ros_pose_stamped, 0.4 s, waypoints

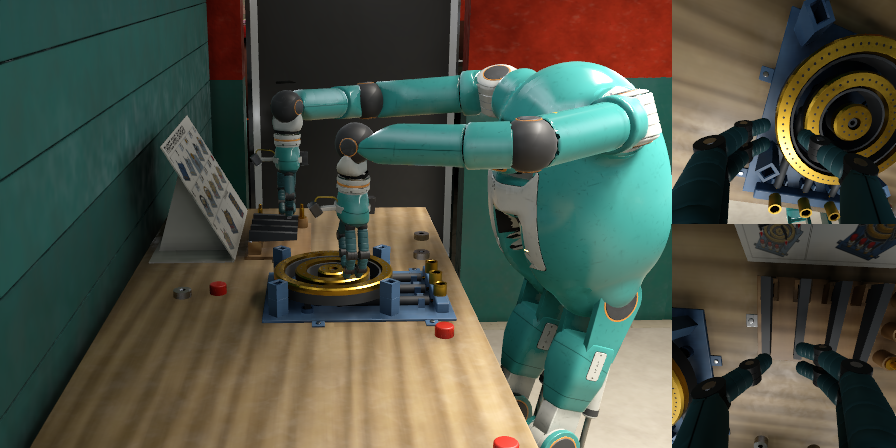R 559 -251 104, 2 4 -100, -22 -97 -4, 25, tips 0 -22 145, 12 21 147, -12 21 147. L 571 162 102, 1 -8 -100, -9 -99 8, 29, tips 0 24 146, 12 -23 147, -12 -23 146. Base. Camera 1129 1587 628, -34 -90 -28, -94 35 0
right_pose: {position: {x: 0.5590, y: -0.2511, z: 0.1038}, orientation: {x: -0.994, y: 0.111, z: -0.006, w: 0.019}}
right_gripper: {position: 0.0255}
right_thumb: {thumb_x: 0.0000, thumb_y: -0.0219, thumb_z: 0.1453}
right_index: {index_x: 0.0115, index_y: 0.0207, index_z: 0.1467}
right_middle: {middle_x: -0.0115, middle_y: 0.0206, middle_z: 0.1467}
left_pose: {position: {x: 0.5706, y: 0.1617, z: 0.1022}, orientation: {x: 0.998, y: -0.043, z: 0.009, w: 0.041}}
left_gripper: {position: 0.0293}
left_thumb: {thumb_x: 0.0000, thumb_y: 0.0238, thumb_z: 0.1455}
left_index: {index_x: 0.0115, index_y: -0.0226, index_z: 0.1468}
left_middle: {middle_x: -0.0115, middle_y: -0.0227, middle_z: 0.1464}
base: {forward: 0.0000, left: 0.0000, turn_left: 0.000}

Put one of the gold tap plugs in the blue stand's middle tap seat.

right_pose: {position: {x: 0.5657, y: -0.4160, z: 0.1018}, orientation: {x: -0.987, y: 0.163, z: -0.002, w: 0.002}}
right_gripper: {position: 0.0259}
right_thumb: {thumb_x: 0.0000, thumb_y: -0.0222, thumb_z: 0.1454}
right_middle: {middle_x: -0.0115, middle_y: 0.0210, middle_z: 0.1468}
left_pose: {position: {x: 0.5707, y: 0.1619, z: 0.1022}, orientation: {x: 0.998, y: -0.043, z: 0.009, w: 0.040}}
left_gripper: {position: 0.0296}
left_thumb: {thumb_x: 0.0000, thumb_y: 0.0242, thumb_z: 0.1456}
left_index: {index_x: 0.0115, index_y: -0.0227, index_z: 0.1468}
left_middle: {middle_x: -0.0115, middle_y: -0.0224, middle_z: 0.1464}
